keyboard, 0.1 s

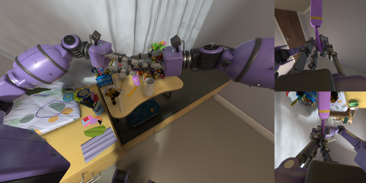R 2 230 334, -96 23 18, -18 0 -98, 4. L -17 232 339, 96 21 -18, 19 0 98, 36. Camera 1245, 0 77 63, 100 0 0

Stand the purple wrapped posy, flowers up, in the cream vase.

R> x4 L> a4 r1 w1
